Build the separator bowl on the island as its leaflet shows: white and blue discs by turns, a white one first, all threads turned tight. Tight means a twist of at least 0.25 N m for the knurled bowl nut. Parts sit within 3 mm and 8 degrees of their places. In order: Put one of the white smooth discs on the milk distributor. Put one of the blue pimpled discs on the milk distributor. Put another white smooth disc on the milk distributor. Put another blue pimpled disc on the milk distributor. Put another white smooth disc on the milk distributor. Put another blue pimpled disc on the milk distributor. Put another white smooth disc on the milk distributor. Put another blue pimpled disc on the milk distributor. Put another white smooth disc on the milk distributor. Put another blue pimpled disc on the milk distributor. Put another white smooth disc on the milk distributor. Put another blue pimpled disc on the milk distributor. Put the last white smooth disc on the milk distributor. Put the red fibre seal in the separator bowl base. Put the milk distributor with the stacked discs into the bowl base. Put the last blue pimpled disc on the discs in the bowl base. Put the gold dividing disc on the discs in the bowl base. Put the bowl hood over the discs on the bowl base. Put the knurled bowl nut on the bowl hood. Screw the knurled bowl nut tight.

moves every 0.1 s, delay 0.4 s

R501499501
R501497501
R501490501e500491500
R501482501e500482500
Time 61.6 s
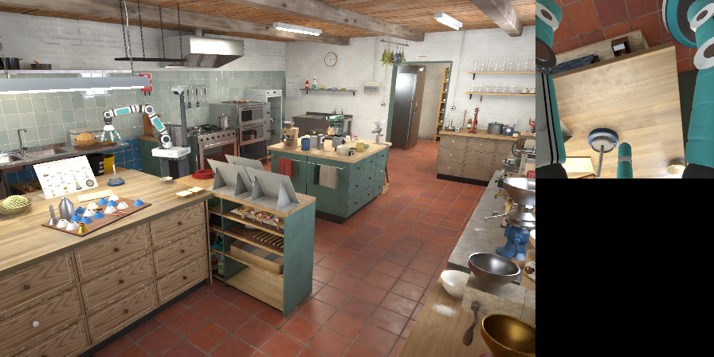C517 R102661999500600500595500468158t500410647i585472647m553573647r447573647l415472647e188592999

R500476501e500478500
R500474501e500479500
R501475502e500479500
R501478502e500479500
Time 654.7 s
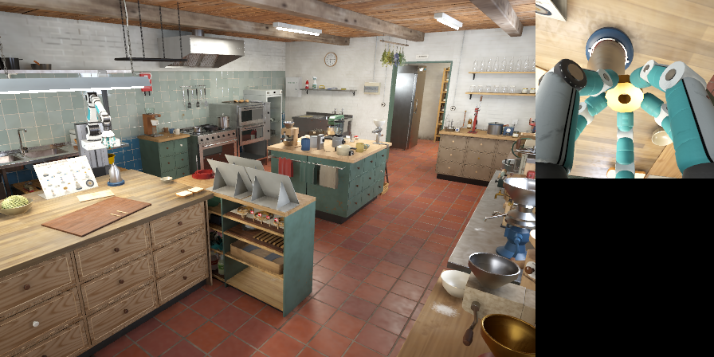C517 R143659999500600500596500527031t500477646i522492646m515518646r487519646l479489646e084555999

R509503485499455500500t502515492
R508503485499455500500t502515492
R508504486500456500500t502515492i482509489l516514490
R507507487500459500500t502515492r511478486
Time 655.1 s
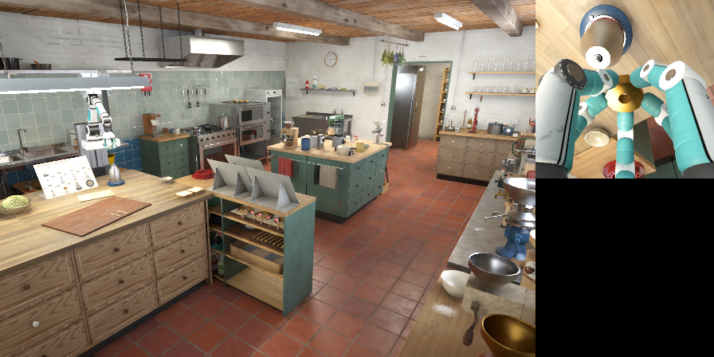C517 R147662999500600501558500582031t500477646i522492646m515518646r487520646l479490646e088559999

R507511488500464499500t502515493
R505516491500474499500t502515493i482509490
R501521496499488499500t502515493l516514490
R499518499t502515492l516515490
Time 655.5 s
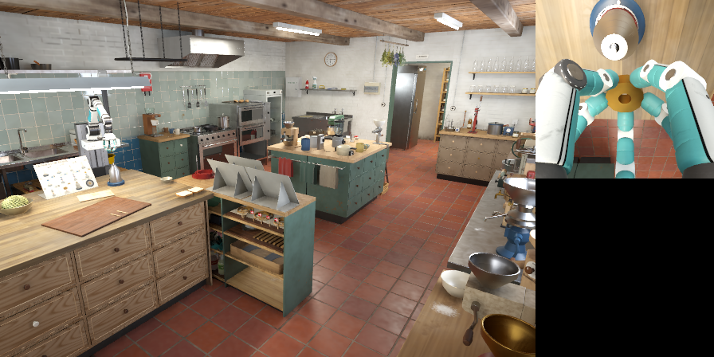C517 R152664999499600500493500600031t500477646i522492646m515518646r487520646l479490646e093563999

Rt502515492
Rt502515493l515515490
R499499501500500500500t502515493
Rt502514493r511477486
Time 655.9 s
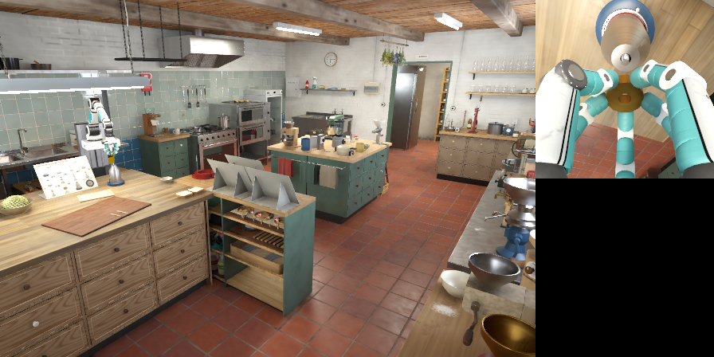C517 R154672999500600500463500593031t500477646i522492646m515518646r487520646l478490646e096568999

R498505500t502514492m487481487r511477485l515515490
R497516499t502514492
R497525499t502514492
R498527500t502514493i483509490l515516490
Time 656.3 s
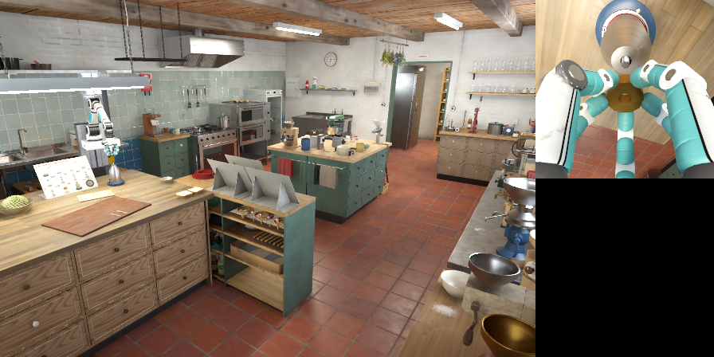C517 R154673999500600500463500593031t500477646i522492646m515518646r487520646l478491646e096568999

R499523501t502514493
R499515501500500500500t502514493r510476485
R498511501t502514493l515516490
R498509500t502514493l515517490
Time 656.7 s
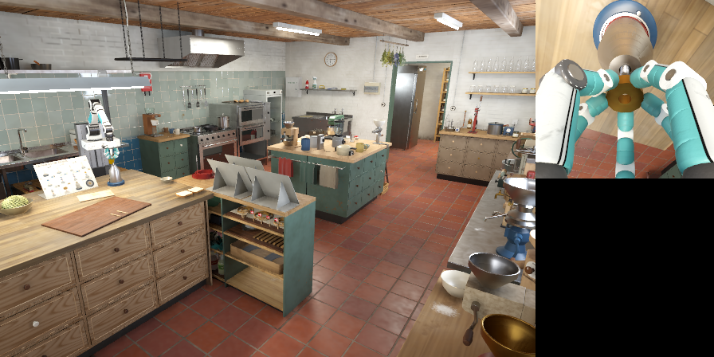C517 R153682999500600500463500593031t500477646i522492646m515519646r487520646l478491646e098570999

R499507500t502514493i483509490
R499503500t502514493
Rt502514493
Rt502514493
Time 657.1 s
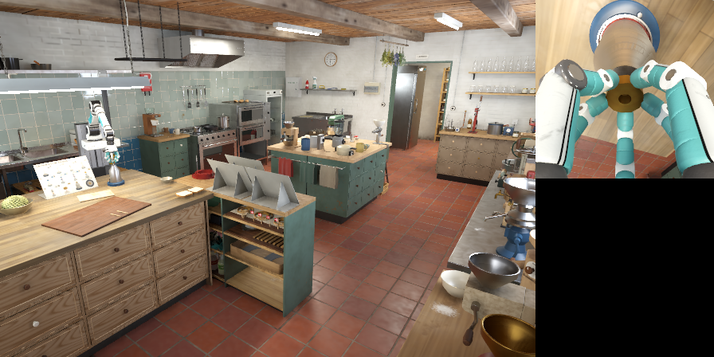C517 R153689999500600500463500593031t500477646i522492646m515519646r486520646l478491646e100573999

Rt502514493l515517489
R499499501500512500500t502514493m487481487
R499499501500532500500t502514493l514518489
R498500500500546500500t502514493i483510490
R499499500500550500500t502514493
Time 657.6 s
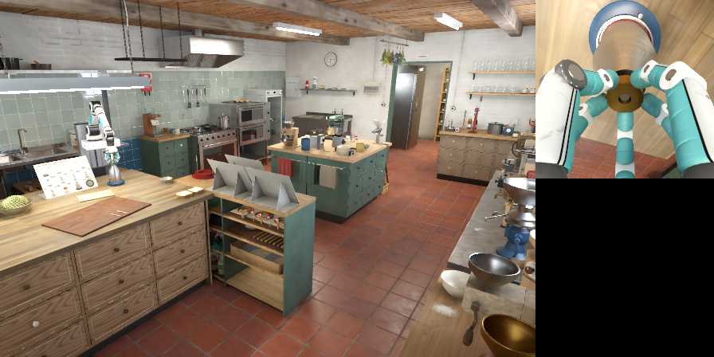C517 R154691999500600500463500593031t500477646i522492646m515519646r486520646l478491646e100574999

R499499501500551500500t502513493
R499499501500551500500t502513493
R499499500500550500500t502513493m486481487r510475485
R499499500500550500500t502513493
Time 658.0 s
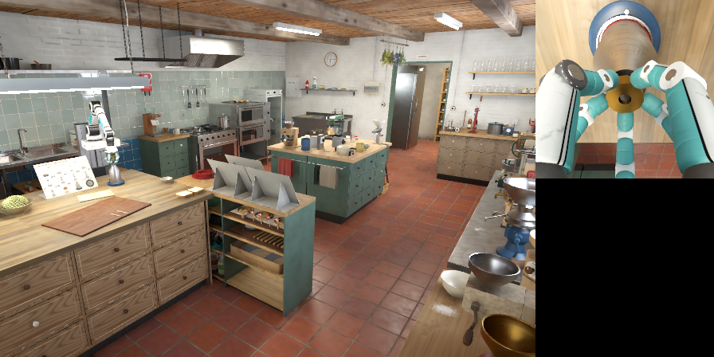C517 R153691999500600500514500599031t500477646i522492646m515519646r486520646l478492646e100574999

R499499500500551500500t502513493
R499499500500551500500t502513493l514518490
R499499500499551500500t502513493
R499499500499551500500t502513493
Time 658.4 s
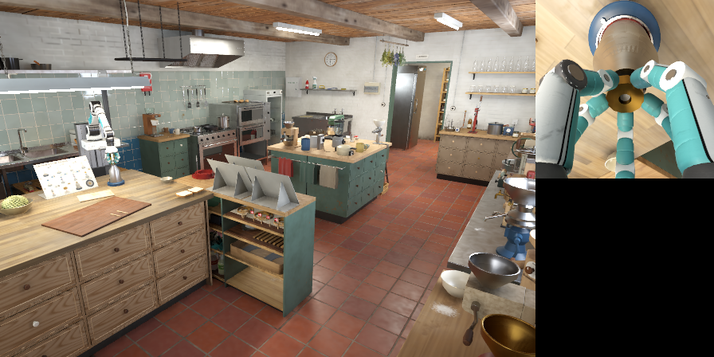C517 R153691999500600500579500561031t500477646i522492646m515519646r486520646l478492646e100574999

R499499500500550500500t502513494
R499499499500550500500t502513493i484510490
R499499499500551500500t502513494
R499499499500551500500t502513493
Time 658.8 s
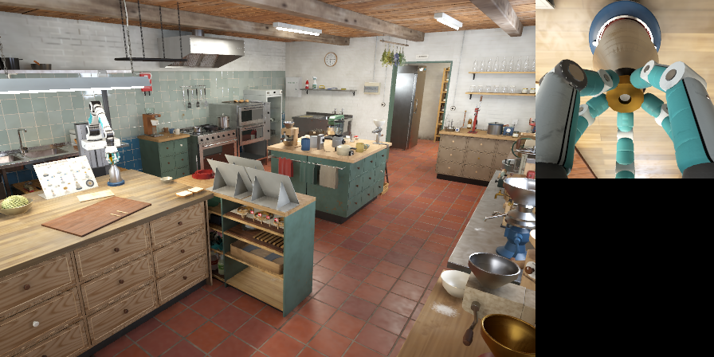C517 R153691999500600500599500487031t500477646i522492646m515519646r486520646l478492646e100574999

R499499499500550500500t502513493
R498499499500550500500t502513493i484511490
R498499499499551499500t502513493m485481486r509475484
R498499499499551500500t502513493m485481487
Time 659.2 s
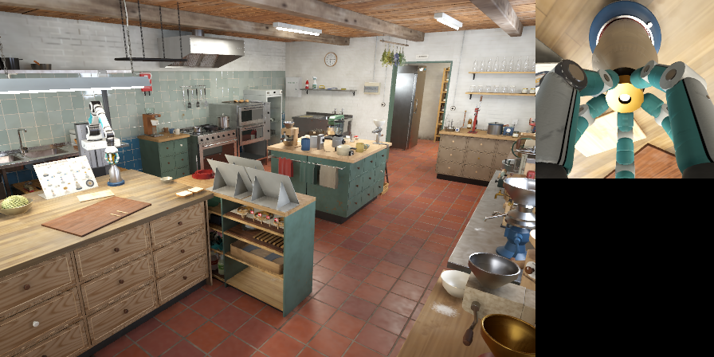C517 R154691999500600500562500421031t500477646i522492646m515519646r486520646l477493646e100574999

R498499499500551500500t502513493
R498499499500550500500t502513494
R498499499500550500500t502513494
R497499500500551500500t502513494i484510491l515517489
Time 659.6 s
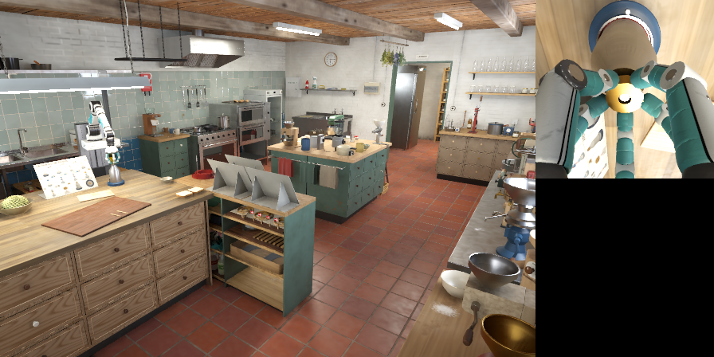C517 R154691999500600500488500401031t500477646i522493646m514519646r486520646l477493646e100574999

R497499500500551500500t502513493m486481487
R497499500500551500500t502513493
R497499500499551500500t502513493
R498499500499550500500t502513494
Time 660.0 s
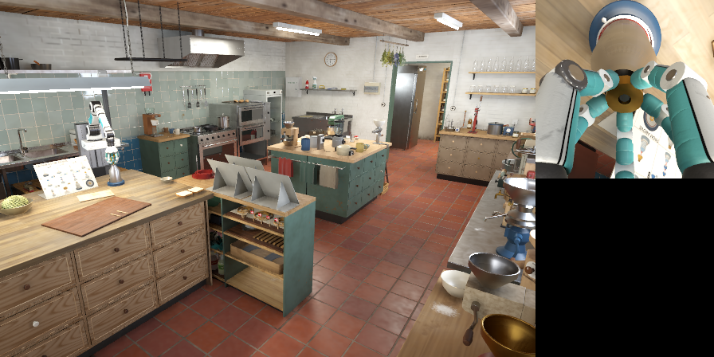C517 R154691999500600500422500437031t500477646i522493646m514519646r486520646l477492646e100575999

R498499500500550500500t502513493
R498499501500546500500t502513494
R498499501500527500500t502513494
Rt502513494r510475485
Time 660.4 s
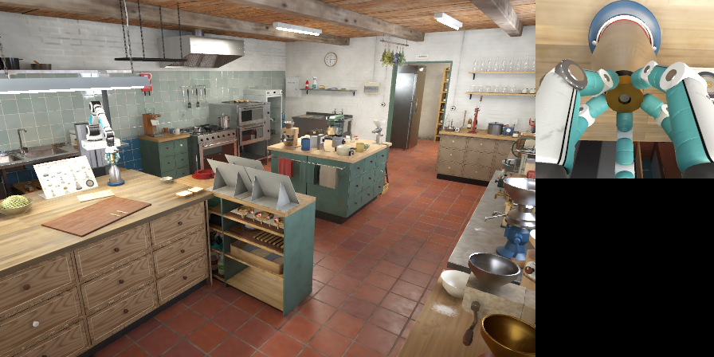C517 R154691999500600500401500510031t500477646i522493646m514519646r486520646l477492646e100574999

R498499501500501500500t502513494
Rt502513493
R498500501t502509495i489507494m489486491r509483490l512511493
Rt500503499i497502499m497496498r502494498l503504499
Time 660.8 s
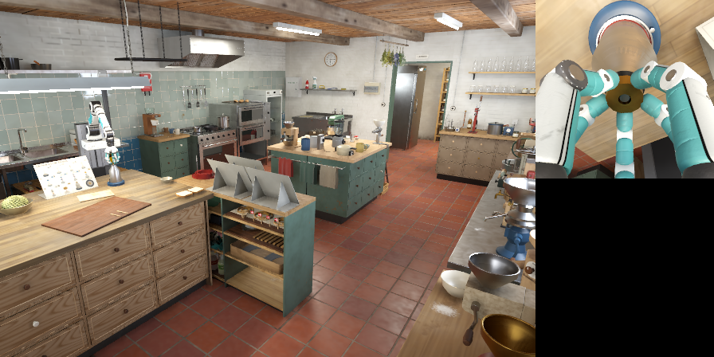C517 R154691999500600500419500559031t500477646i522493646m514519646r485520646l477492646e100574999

R498500501500501500500t500499500i501500500m500501500r499500500l499500500
Rr499500500
Rt500499500m500501500r499500500
R499500500500501500500i501500500r499500500l499501500
R499499500500496500500t500497500i503500500m502502500r498502500l497500500
R498499500500477500500t500496499i504499499m503503499r497504499l496499499
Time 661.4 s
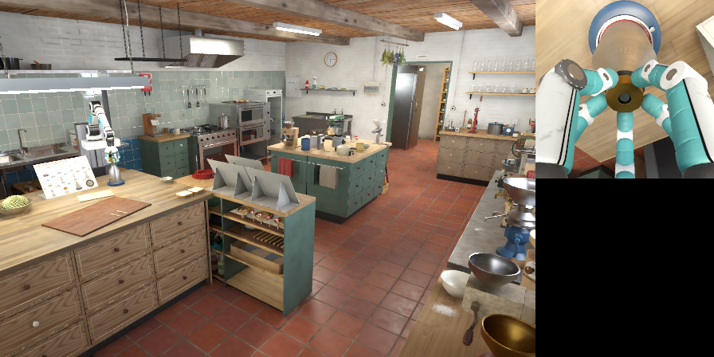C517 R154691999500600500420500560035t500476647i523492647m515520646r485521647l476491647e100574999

R499499500500458500500r498503499
R499499500500451500500t500498500i502499500m501501500r499501500l498500500
R499499500500450500500m500501501
R498499500500449500500t500499501i501500501
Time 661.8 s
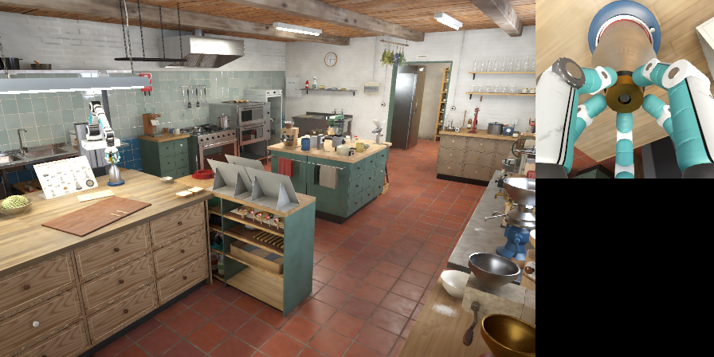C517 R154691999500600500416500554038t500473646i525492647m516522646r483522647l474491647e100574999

R498499501500449499500
R499499501500450499500
R499499500500450500500
R499499500500449500500
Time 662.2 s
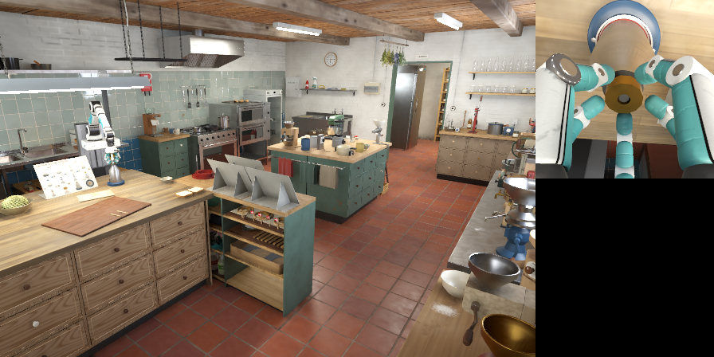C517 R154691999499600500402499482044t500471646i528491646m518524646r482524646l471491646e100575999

R498499500500449500500
R498499500500450500500
R499499501500450500500
R499499501500450500500
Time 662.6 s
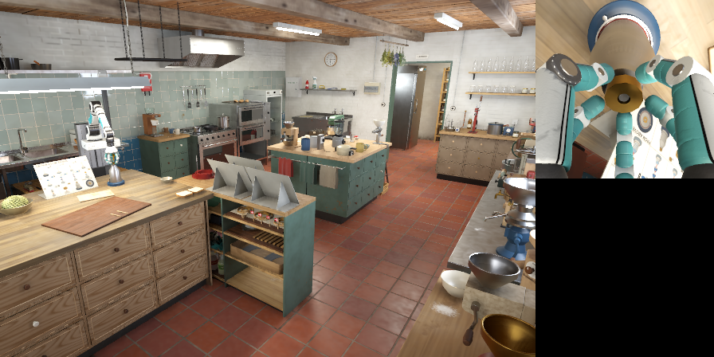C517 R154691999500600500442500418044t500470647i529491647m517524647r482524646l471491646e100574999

R499499500500450500500
R498499500500449500500
R498500500500449500500
R499499500500450500500
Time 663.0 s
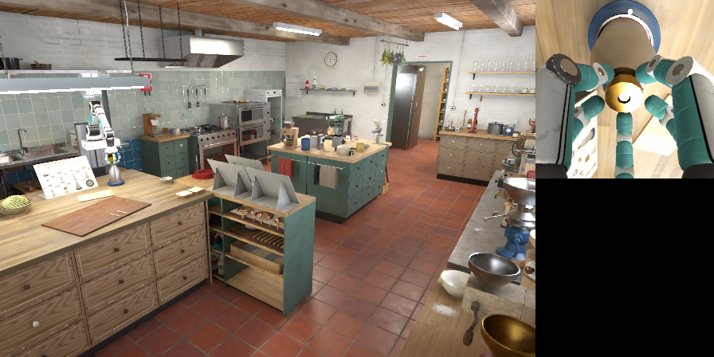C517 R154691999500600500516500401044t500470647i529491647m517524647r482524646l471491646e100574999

R499499501500450500500
R499499501500450500500
R499499500500449500500
R499499500500449500500
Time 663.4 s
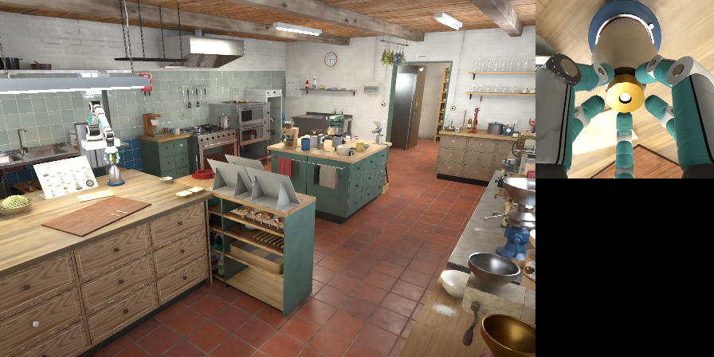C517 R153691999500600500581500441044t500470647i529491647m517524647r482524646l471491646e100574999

R498499500500450500500
R498499501500450500500
R499499501500450499500
R499499500500449499500
